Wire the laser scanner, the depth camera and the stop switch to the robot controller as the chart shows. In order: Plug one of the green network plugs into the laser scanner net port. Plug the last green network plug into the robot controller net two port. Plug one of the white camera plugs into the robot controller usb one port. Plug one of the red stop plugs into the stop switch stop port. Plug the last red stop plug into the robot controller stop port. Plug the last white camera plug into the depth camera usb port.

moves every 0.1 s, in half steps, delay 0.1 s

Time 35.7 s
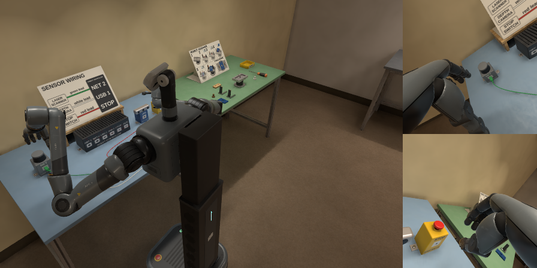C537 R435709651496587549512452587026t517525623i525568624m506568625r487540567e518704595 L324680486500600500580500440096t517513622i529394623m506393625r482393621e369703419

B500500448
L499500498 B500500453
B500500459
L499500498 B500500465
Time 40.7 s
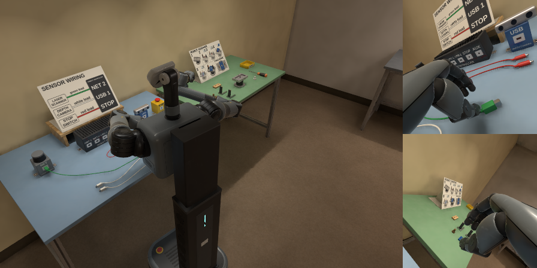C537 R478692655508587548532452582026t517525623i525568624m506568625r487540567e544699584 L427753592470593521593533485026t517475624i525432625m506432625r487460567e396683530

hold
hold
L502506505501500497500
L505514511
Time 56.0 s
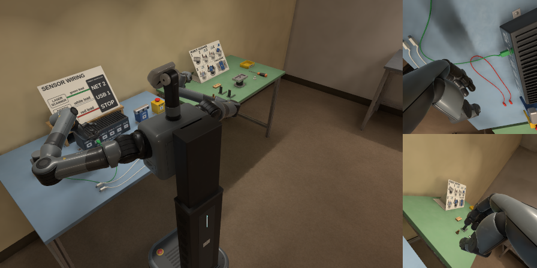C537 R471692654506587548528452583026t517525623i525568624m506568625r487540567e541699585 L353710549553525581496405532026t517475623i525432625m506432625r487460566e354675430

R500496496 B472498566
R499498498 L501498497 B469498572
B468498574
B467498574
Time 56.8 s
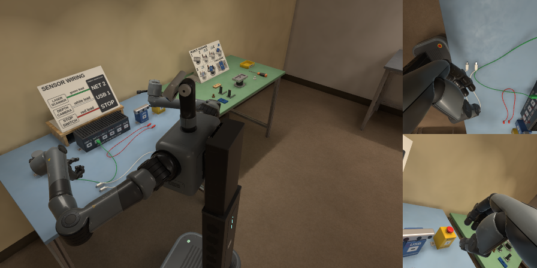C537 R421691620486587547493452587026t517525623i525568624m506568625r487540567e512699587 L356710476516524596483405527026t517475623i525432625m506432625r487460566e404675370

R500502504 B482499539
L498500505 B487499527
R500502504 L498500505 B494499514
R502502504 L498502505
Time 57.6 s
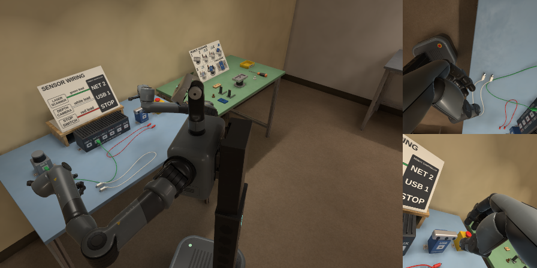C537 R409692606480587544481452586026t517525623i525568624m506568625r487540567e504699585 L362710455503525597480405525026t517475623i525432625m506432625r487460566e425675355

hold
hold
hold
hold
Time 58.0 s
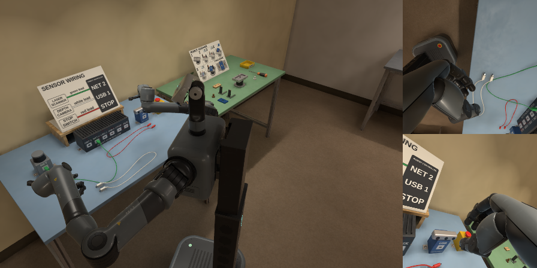C537 R409692606480587544481452586026t517525623i525568624m506568625r487540567e504699585 L363710455503525597480405525026t517475623i525432625m506432625r487460566e425675355

R500500496 B500500500
R493502479500496500500
R483504457497492499500
R474512433496490500500
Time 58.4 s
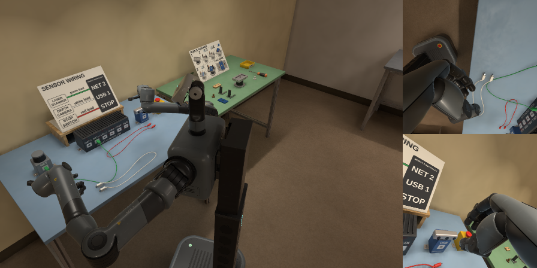C537 R409692604479587544480452585026t517525623i525568624m506568625r487540567e503700584 L363710455503525597480405525026t517475623i525432625m506432625r487460566e425675355

R465518415496488500500e456514491
R462524407496486500500e450514488
R461526406496486500500e446518483
R463528405496488500500e444520479
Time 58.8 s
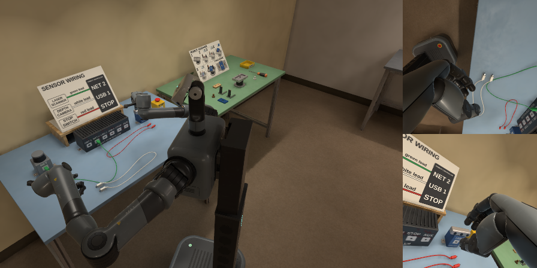C537 R402696587476589540473455585026t517525623i525568624m506568625r487540567e495703582 L363710455503525597480405525026t517475623i525432625m506432625r487460566e425675355

R464530407495488498500e444520475
R463532409495486498500e447522471
R463534409496486500500e450522468
R466536410496488500500e451522465
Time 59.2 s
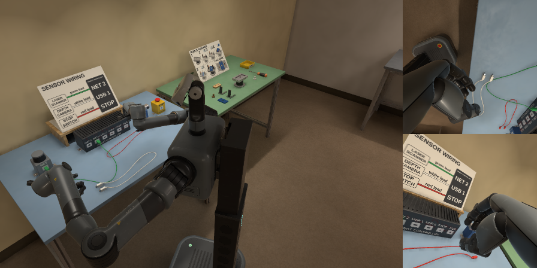C537 R393702567473590535464457583026t517525623i525568624m506568625r487540567e483707577 L363710455503525597480405525026t517475623i525432625m506432625r487460566e425675355

R466538410496488500500e452520463
R464540411494488501500e456520461
R464540411494488501500e458518460
R464544411495486498500
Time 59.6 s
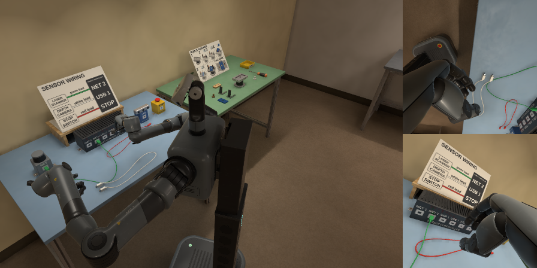C537 R386711547471591530457460581026t517525623i525568624m506568625r487540567e472711569 L363710455503525597480405525026t517475623i525432625m506432625r487460566e425675355

R465546413496486500500
R468548416496488500500
R469554417496488500500e471514456
R467556418496488500500e474512457
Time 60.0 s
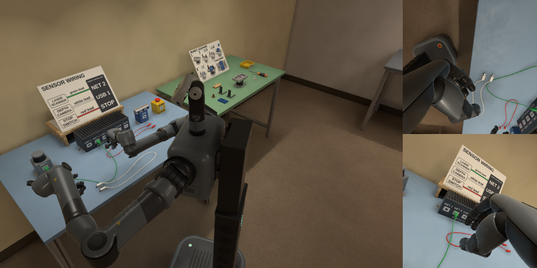C537 R378721528469592524450463578026t517525623i525568624m506568625r487540567e464716559 L363710455503525597480405525026t517475623i525432625m506432625r487460566e425675355

R469560422496488500500e478512457
R470564426496488500500e483514457
R472570429494488501500e485514458
R475576435494488501500e491514462
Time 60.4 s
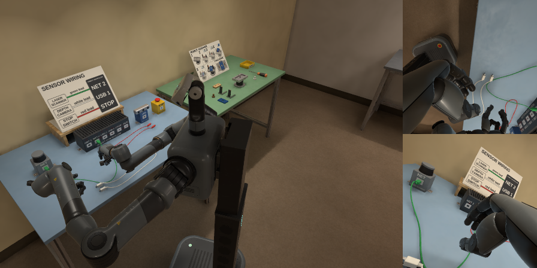C537 R371734511468593519443465574026t517525623i525568624m506568625r487540567e459718549 L363710455503525597480405525026t517475623i525432625m506432625r487460566e425675355

R480580446496490500500e496514467
R485570463497492499500
R492554477498494501500
R498528490
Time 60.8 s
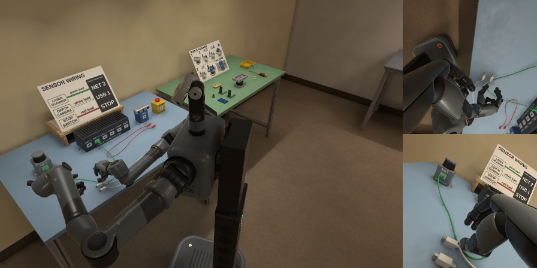C537 R366750499467593514438467571026t517525623i525568624m506568625r487540567e457721542 L363710455503525597480405525026t517475623i525432625m506432625r487460566e425675355

R500508500
hold
hold
R497510503
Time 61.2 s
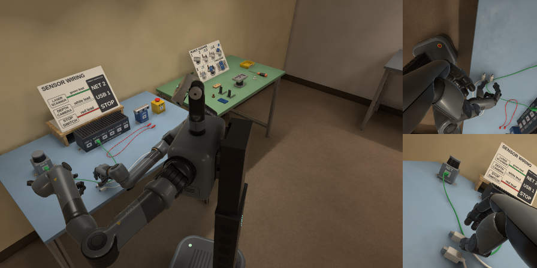C537 R365754498466593513437467570026t517525623i525568624m506568625r487540567e458722541 L363710455503525597480405525026t517475623i525432625m506432625r487460566e425675355

R494518507499500498500
R494522507
R494520507498502501500
R497522503
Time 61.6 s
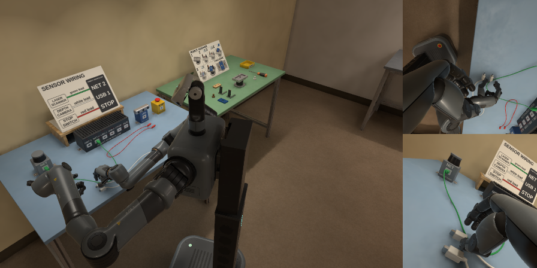C537 R364757499467593513437468571026t517525623i525568624m506568625r487540567e458722541 L363710455503525597480405525026t517475623i525432625m506432625r487460566e425675355

R498520501
R500512500
hold
hold
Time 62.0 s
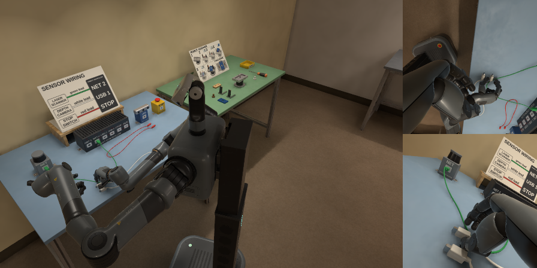C537 R364760499466593513438468571024t517528623i525568624m506568625r487540567e459723540 L363710455503525597480405525026t517475623i525432625m506432625r487460566e425675355

Rt499503501i500496500m500495500
hold
R500506500t500503500i500496500m500495500
Rt500504500i500496500m500495500
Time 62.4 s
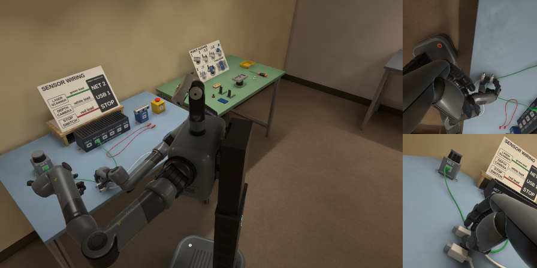C537 R364760499466593512438468571016t517531624i525564624m506564625r487540567e459723540 L363710455503524597480405525026t517475623i525432625m506432625r487460566e425675355

Rt500504500i500496500m500495500
Ri500495500m500495500
Rt500499500i500499500m500499500
Rt501513495i499493497m500493496r500500499
Rt503527488i499486495m500487493r500500497
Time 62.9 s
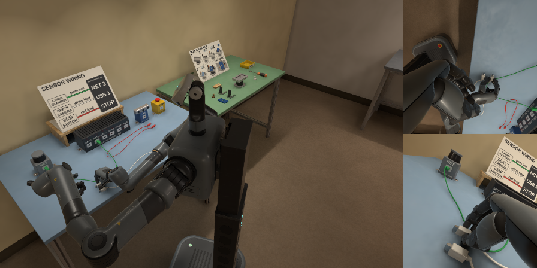C537 R364760499466593513438468571009t517535624i525561625m506560625r487540567e459723540 L363710455503525597480405525026t517475623i525432625m506432625r487460566e425675355

Rt505537480i498481492m500482490
R500502500t504530486i499484494m500486493r500500497
R500504500t503524489i499487495m500488494r500500497
Rt504526488i499485494m500487494r500500497
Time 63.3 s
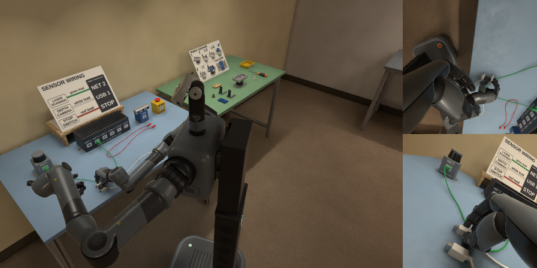C537 R364761499466593513438468571004t517538622i525560624m506557624r487540564e459723540 L363710455503525597480405525026t517475623i525432625m506432625r487460566e425675355

Rt505530485i499483493m500485492r500500497
R500506500t505534482i498481492m500483491r500500497
Rt506535481i498480492m500482491
R501502502r500501498
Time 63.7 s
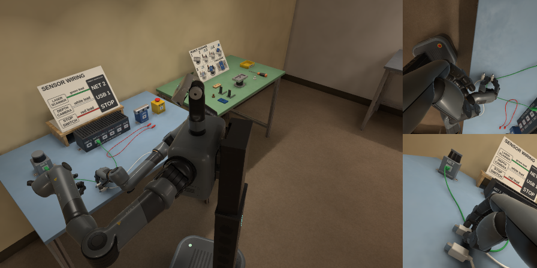C537 R364761499466593513438468571004t517538622i525560624m506557624r487540560e459723540 L363710455503525597480405525026t517475623i525432625m506432625r487460566e425675355

R501494502
R498484501e494492507
R498472501t505533483r500501499
R500462500t504527488i499484494m500486493r500501498
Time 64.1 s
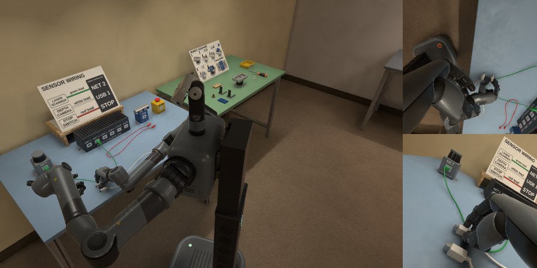C537 R364759499467593513438468571004t517538622i525560625m506557624r487541558e458722540 L363710455503525597480405525026t517475623i525432625m506432625r487460566e425675355

R502452499t504526489m500487494
R501450502r500501499
R499458503t504527488
R498472501
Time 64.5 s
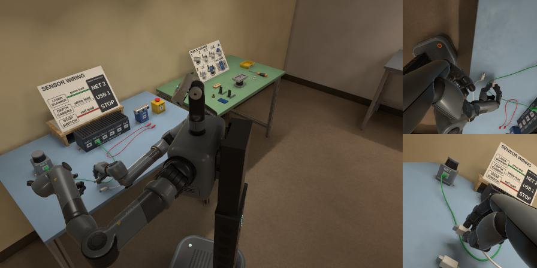C537 R364750499466593512438468571004t517537623i525560625m506557624r486542556e457721542 L363710455503525597480405525026t517475623i525432625m506432625r487460566e425675355

R500488500
hold
hold
hold
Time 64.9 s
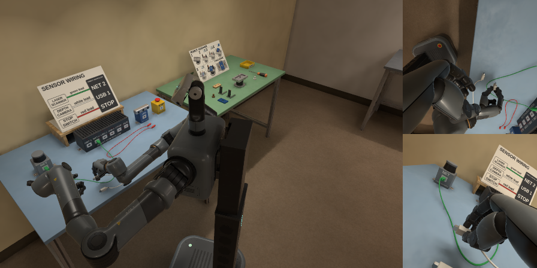C537 R364747499467593513438468571004t517537623i525560625m506557624r486543556e456720542 L363710455503525597480405525026t517475623i525432625m506432625r487460566e425675355

R500476500e491490504 L495490485
R500448500e485484507 L490480463
R500418500t504529487i499483494m500485493e479480503 L483480435
R500404500t504527488i499484494m500486493e474476501 L478486418
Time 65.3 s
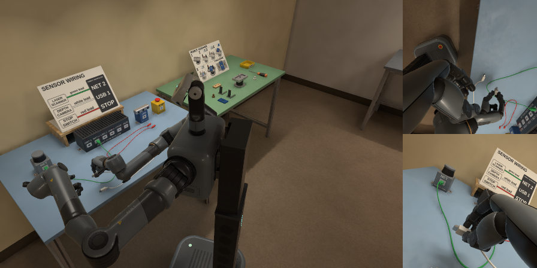C537 R364739500466593513438468571004t517537623i525560625m506557624r486543556e455719542 L361707450503525597480405525026t517475623i525432625m506432625r487460566e426673354

R500412500 L474496409
R500436500t504528488 L474506411
R500466500 L481514430
L487518453
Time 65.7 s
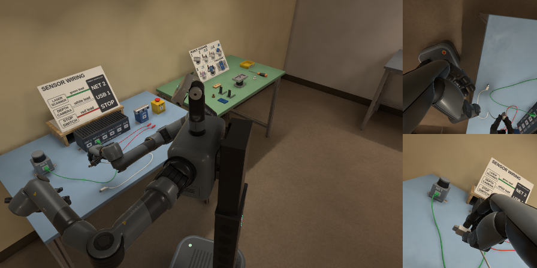C537 R364722499466593512437468571004t517537623i525559625m506557625r486543556e450714542 L356707430503524597480405524026t517475623i525432625m506432625r487460566e431669351

L494512477
hold
L501500502
hold
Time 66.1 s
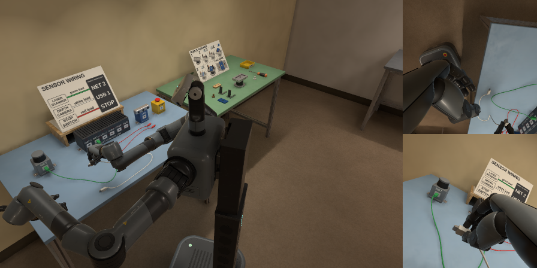C537 R364722499467593512438468571004t516537623i525559625m506557625r486543556e450714542 L355709426503524597480405525026t517475623i525432625m506432625r487460566e432669350

B500500501
B500500511
L500500500 B500500528
R501498497 L501500497 B500500547
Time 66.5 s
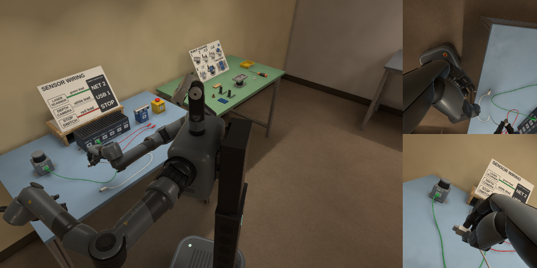C537 R363722497466593512436468570004t516537623i525559625m506557625r486543556e449714542 L355709424502525597479405524026t517475623i525432625m506432625r487460566e433669349

R501498493 L501500493 B500500559
L503500492 B500500561
B500500554
B500500540
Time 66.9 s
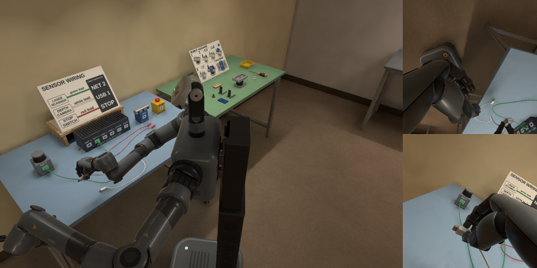C537 R359722472465593506425468558004t516537623i525559625m506557625r486543556e437714532 L364710398485524596475405520026t517475623i525432625m506432625r487460566e452669339

L499498507 B500500521
R498500505
R498500505 L496500506
hold
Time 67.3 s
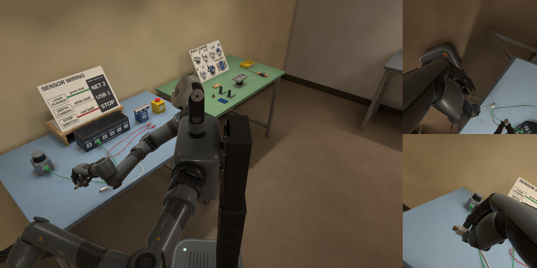C537 R358722463464593504422468554004t516537623i525559625m506557625r486543556e431714526 L367709390480524595474405519026t517475623i525432625m506432625r487460566e461669335

L500500500
hold
hold
hold
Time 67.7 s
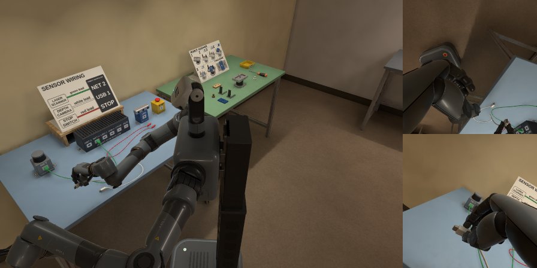C537 R358722464464593504422468554004t516537623i525559625m506557625r486543556e432714526 L367709391480524595474405519026t517475623i525432625m506432625r487460566e461669336

R499500503
R501500513493504499500
R502500523486510498500
R505502540480516496500
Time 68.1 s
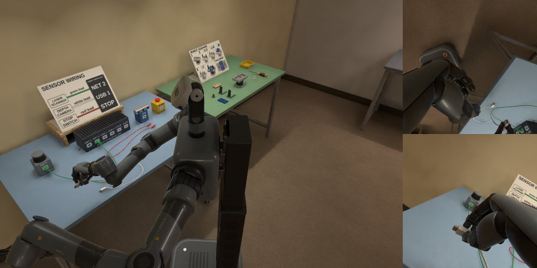C537 R358722466465594502423470557004t516537623i525559625m506557625r486543556e432714527 L367710391480524595474405519026t517475623i525432625m506432625r487460566e461669336

R507502554473520495500
R507506563471522494500
R508506565471524494500
R508508565471524494500e534522526
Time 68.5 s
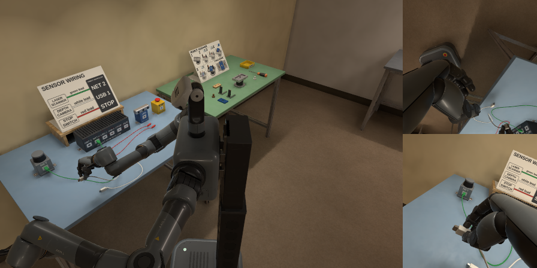C537 R360723477468594488432486572004t516537623i525559625m506557625r486543556e438720531 L367709391480524595474405519026t517475623i525432625m506432625r487460566e461669336

R508508565471522494500
R508508567471522494500
R508510567471524494500
R508510567473524495500
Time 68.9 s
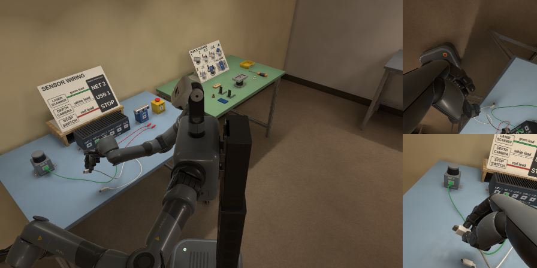C537 R362725491469591472445507583004t516537623i525559625m506557625r486543556e446725536 L367709391480524595474405519026t517475623i525432625m506432625r487460566e461669336

R510510566473522495500
R509512568471522494500e537518514
R509514568471522494500e536516512
R509512568471522494500e535516504
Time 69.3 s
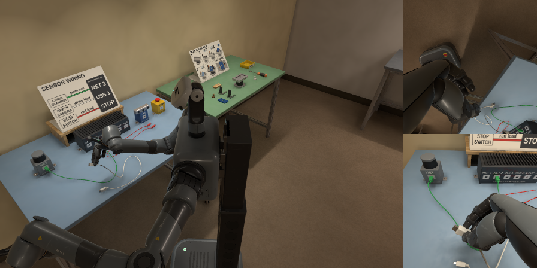C537 R364727505467585458460528588004t516537623i525559625m506557625r486543556e455730539 L367710391480524595474405519026t517475623i525432625m506432625r487460566e461669336

R509512568473522493500e532516498
R509514568473524493500e530514497
R509514568472524495500e527512496
R509516568472524495500e523512496
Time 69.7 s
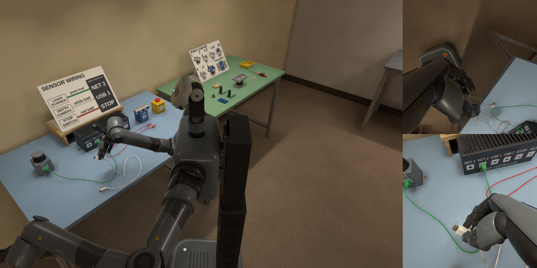C537 R366730519463576447477548584004t516537623i525559625m506557625r486543556e462733539 L367709391480524595474405519026t517475623i525432625m506432625r487460566e461669336

R508516567471522494500e517510494
R507516567471522494500
R507516567473522493500
R507518567473522493500
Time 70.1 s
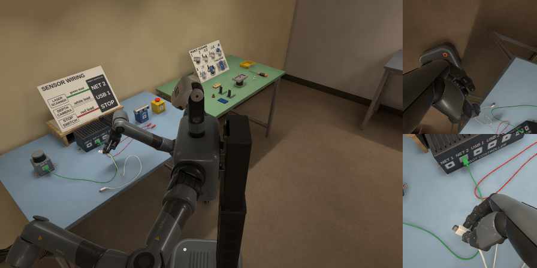C537 R367733533456564437493567574004t516537623i525559625m506557625r486543556e466735538 L367709391480525595474405519026t517475623i525432625m506432625r487460566e461669336

R507518567472522495500
R507520567472524495500
R506520566471524494500t504530486i499483493m500485492
R504522566471522494500
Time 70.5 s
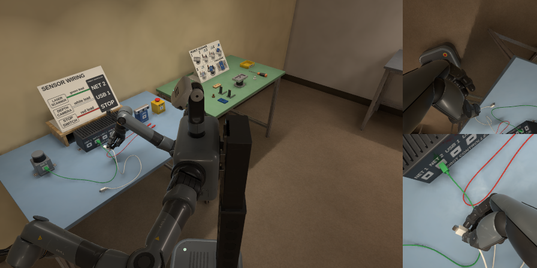C537 R368737547447552433507581558004t516537623i525559625m506557625r486543556e467736536 L367709391480525595474405519026t517475623i525432625m506432625r487460566e461669336

R503524565473522493500
R501524565473522493500t505534483i498481492m500483491
R500526564472524495500t506537480i498479491m500481489e490490516
R499530564472524495500t506538479i498478491
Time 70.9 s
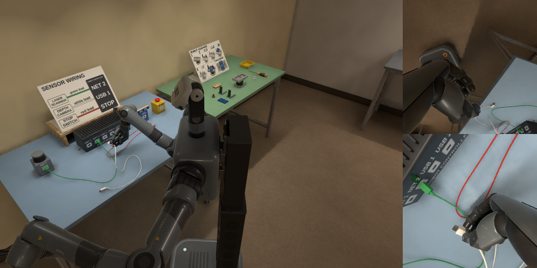C537 R368741561438540432519591536004t516537623i525559625m506557625r486543556e464734537 L367709391480525595474405519026t517475623i525432625m506432625r487460566e461669336

R497530561473522495500
R493526547478518495500m500480489
R493522532483514497500
R495512518
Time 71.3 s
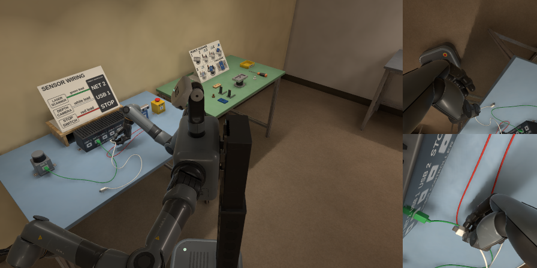C537 R367747573429529435526595515004t516538623i525559625m506556625r486543556e461732541 L367709391480525595474405519026t517475623i525432625m506432625r487460566e461669336

R498504505499502498500t506536481i498479491m500481490
Rt505530486i499483493m500484492
Rt505529487m500485492
hold
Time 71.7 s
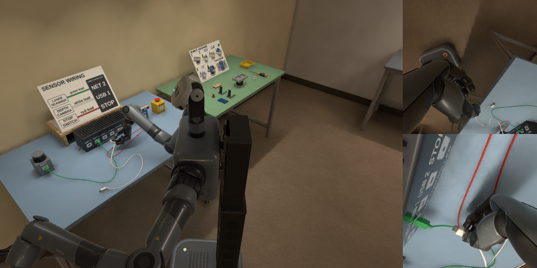C537 R366748574428529436527595512004t516537623i525559625m506556625r486543556e460731542 L367709391480525595474405519026t517475623i525432625m506432625r487460566e461669336

R500500500
R496502506498500501500
R491506513
R481512522
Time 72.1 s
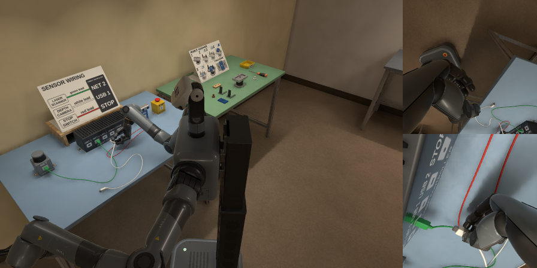C537 R366749575428528436527596511004t516537623i525559625m506556625r486543556e460731542 L367709391480524595474405519026t517475623i525432625m506432625r487460566e461669336

R475516527
R474516530499500498500t505532486m500484492
R474512530497500499500t505535483i498481492m500482491
R472510530497500499500t506538480i498479491m500481489
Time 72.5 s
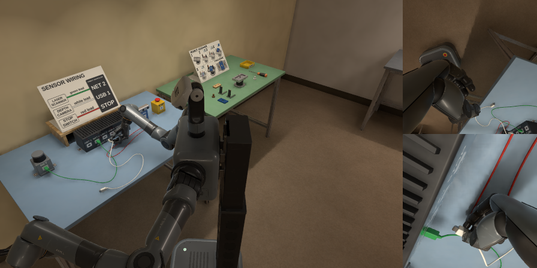C537 R361752581429528435527596511004t516537624i525559625m506556625r486543556e455726546 L367709391480525595474405519026t517475623i525432625m506432625r487460566e461669336

R472508530t507540478i498477490m500479488
R476504524500500500500
R484500518
Rt506538480i498479491m500481489
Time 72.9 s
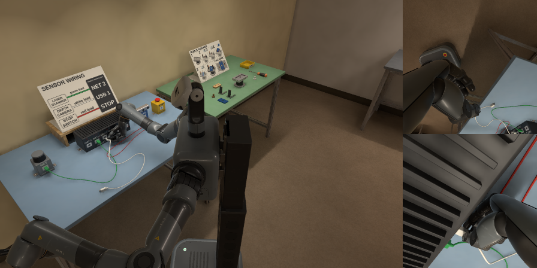C537 R355753586429526434527596509004t516537624i525558625m506556625r486543556e449719551 L367709391480525595474405519026t517475623i525432625m506432625r487460566e461669336

R499498503t505532485i499482493m500484491
Rt505530486i499483493m500485492
hold
hold
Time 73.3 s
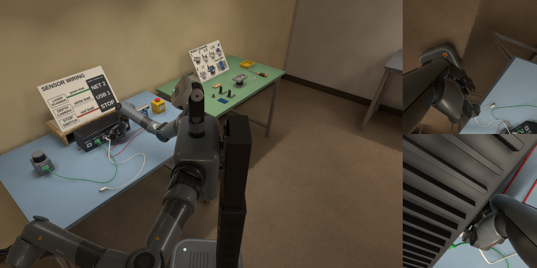C537 R354753587429527435527596510004t516537624i525559625m506556625r486543556e448717552 L367709391480525595474405519026t517475623i525432625m506432625r487460566e461669336

R498500501
R496500502
R495500504
R494500505
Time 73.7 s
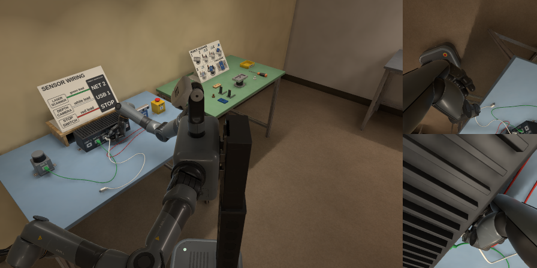C537 R354753587429527435527596509004t516537624i525559625m506556625r486543556e447717552 L367709391480525595474405519026t517475623i525432625m506432625r487460566e461669336

R494500505
R494498507
R493498508
R491500509t505534483i498481492m500483490
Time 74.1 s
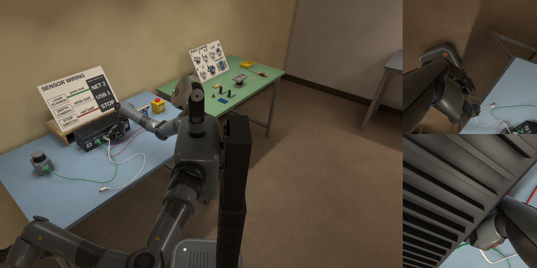C537 R353753588429527435527596509004t516537624i525559625m506556625r486543556e446715553 L367709391480524595474405519026t517475623i525432625m506432625r487460566e461669336

Rt506537481i498479491m500481489
Rt507541478i498477490m500479488
hold
Rt508540478
